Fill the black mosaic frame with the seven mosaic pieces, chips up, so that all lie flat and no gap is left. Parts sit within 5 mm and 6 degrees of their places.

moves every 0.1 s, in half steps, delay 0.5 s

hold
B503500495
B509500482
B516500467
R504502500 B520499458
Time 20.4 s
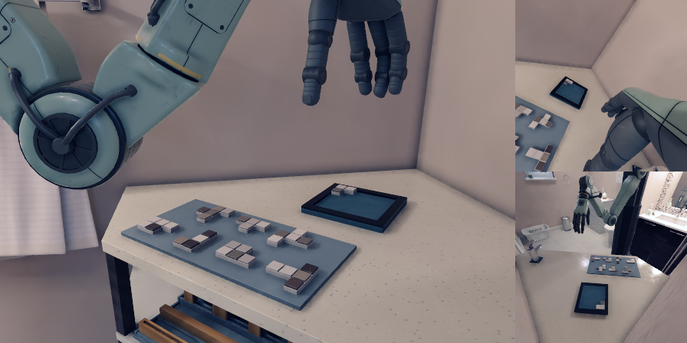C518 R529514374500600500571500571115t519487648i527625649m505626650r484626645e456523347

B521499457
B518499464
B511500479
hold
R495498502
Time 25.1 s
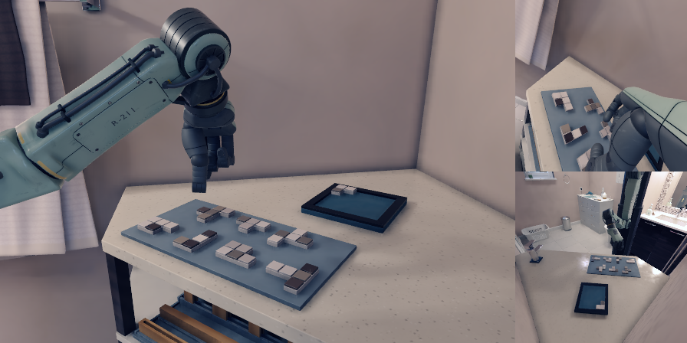C518 R473562407501600499488501599029t522523629i522590630m508552590r487548580e409539349

R443554546501448503500
R461544532502464501500
R480534518504480501500
R493520508
R499508504502498501500
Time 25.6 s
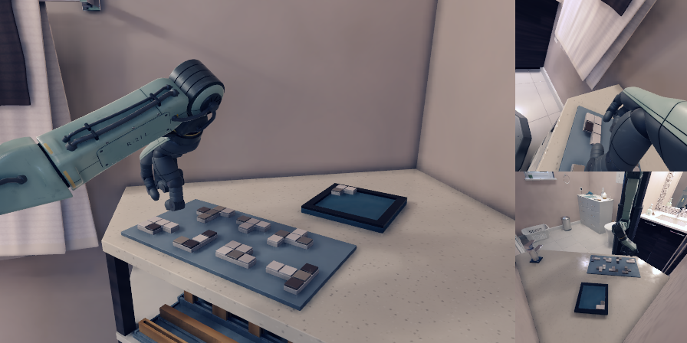C518 R451578423501600499430501572029t522523629i522590630m508553590r487548580e412539351

hold
hold
hold
R502508501
R502516501
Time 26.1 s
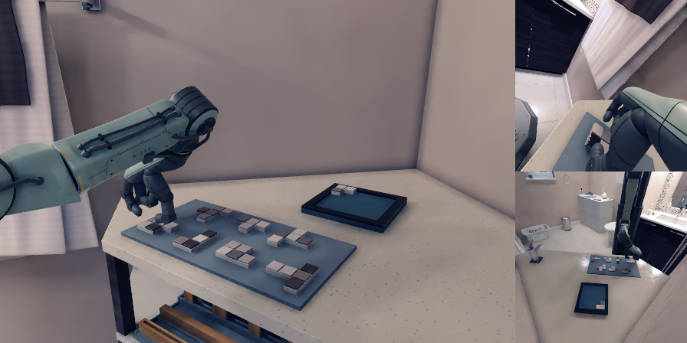C518 R445585427500600500418500558029t522523629i522590630m508553590r487548580e414539353

R500518500
R500516500t500501500i500498500
Rt501504500i501495500
hold
Rt500502500i500495500
Rt500504499i500497499m500500499r500500499
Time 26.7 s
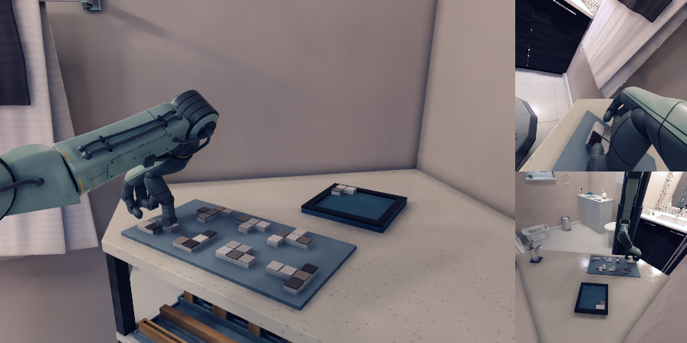C518 R445587428500600500418500558029t522523629i522590630m508553590r487548580e414539353

Rt500508498i501493498m500499496r500500496
Rt501512496i502490496
Ri502489496m500500496r500500496
R500498500t501513497i502488496m501500496r500500497
R500494500m501500496r500500497
R500484500t501513496m500500496r500500497
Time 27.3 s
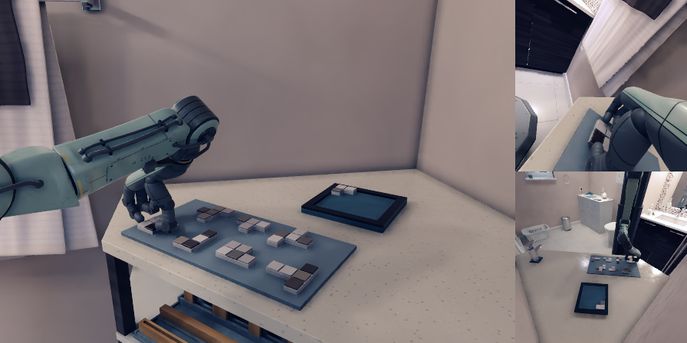C518 R446589428500600500418500558026t522525629i522586631m508552589r487549579e414539353

R504474500m500500496r500501497
R516468502500506500500
R535466505499512502500m500500497r500501497
R563472510499522502500
R588480512498534499500m500501498r500501498
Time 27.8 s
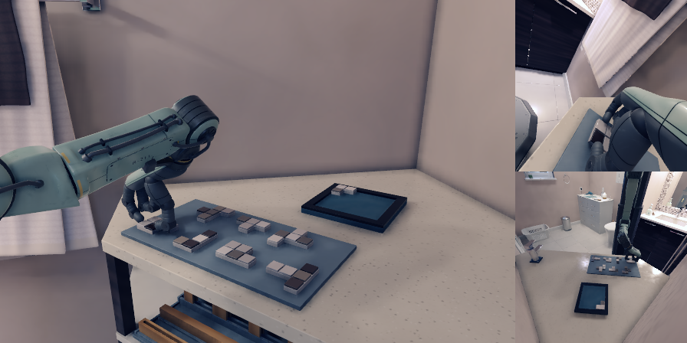C518 R445589428500600500418500558025t522525630i523586631m508552583r487549574e414539353

R606490515499540497500
R616496517501544498500m500502499r500502499
R621498516501546498500
R621500516499546497500
R620500518499544497500
